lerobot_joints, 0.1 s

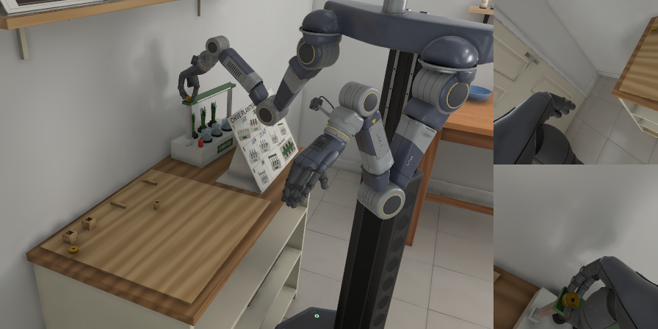R joints 84 40 -15 88 12 -89 0, 256 -694 277, 1 0 -100, 41 -91 0, 19, tips 15 30 124, 24 64 125, 6 64 125, -10 41 58, -21 40 52. L joints -13 26 1 126 -8 -115 5, 429 146 325, 0 0 -100, -100 0 0, 96, tips 15 12 123, 21 -106 124, 4 -106 125, -13 -107 122, -28 -104 102. Torso joints 776. Base. Camera 1089 778 835, -54 -71 -45, -81 59 5
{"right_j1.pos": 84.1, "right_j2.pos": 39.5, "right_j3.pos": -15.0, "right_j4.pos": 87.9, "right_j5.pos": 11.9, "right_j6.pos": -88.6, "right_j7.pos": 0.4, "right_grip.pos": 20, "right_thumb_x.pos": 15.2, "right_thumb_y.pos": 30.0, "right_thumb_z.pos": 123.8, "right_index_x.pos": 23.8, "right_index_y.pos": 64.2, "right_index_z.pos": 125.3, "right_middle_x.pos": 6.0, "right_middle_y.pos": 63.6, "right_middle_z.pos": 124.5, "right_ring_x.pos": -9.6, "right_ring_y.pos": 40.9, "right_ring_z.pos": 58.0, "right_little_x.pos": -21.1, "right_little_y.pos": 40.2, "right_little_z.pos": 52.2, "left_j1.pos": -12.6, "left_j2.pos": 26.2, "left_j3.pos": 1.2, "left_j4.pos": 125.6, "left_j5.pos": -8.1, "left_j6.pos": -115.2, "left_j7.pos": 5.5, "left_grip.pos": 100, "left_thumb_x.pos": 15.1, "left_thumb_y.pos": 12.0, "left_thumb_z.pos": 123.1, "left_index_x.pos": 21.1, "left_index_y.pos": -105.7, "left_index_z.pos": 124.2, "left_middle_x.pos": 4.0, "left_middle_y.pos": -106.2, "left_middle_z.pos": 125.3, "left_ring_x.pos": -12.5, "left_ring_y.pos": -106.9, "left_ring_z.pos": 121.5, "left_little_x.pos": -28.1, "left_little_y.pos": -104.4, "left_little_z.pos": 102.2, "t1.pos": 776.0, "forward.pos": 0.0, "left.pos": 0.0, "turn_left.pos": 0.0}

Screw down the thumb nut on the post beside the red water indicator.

{"right_j1.pos": 77.7, "right_j2.pos": 40.3, "right_j3.pos": -16.8, "right_j4.pos": 86.9, "right_j5.pos": -6.7, "right_j6.pos": -93.6, "right_j7.pos": 27.8, "right_grip.pos": 4, "right_thumb_x.pos": 17.2, "right_thumb_y.pos": 43.0, "right_thumb_z.pos": 119.8, "right_index_x.pos": 22.8, "right_index_y.pos": 55.2, "right_index_z.pos": 122.3, "right_middle_x.pos": 6.3, "right_middle_y.pos": 57.4, "right_middle_z.pos": 122.3, "right_ring_x.pos": -10.6, "right_ring_y.pos": 41.9, "right_ring_z.pos": 56.0, "right_little_x.pos": -21.0, "right_little_y.pos": 40.9, "right_little_z.pos": 51.5, "left_j1.pos": -12.7, "left_j2.pos": 26.1, "left_j3.pos": 1.2, "left_j4.pos": 125.6, "left_j5.pos": -8.2, "left_j6.pos": -115.0, "left_j7.pos": 5.6, "left_grip.pos": 100, "left_thumb_x.pos": 15.0, "left_thumb_y.pos": 12.0, "left_thumb_z.pos": 123.1, "left_index_x.pos": 21.1, "left_index_y.pos": -105.7, "left_index_z.pos": 124.2, "left_middle_x.pos": 4.0, "left_middle_y.pos": -106.2, "left_middle_z.pos": 125.3, "left_ring_x.pos": -12.6, "left_ring_y.pos": -106.9, "left_ring_z.pos": 121.5, "left_little_x.pos": -28.2, "left_little_y.pos": -104.4, "left_little_z.pos": 102.2, "t1.pos": 776.6, "forward.pos": 0.1, "left.pos": 0.0, "turn_left.pos": 0.0}
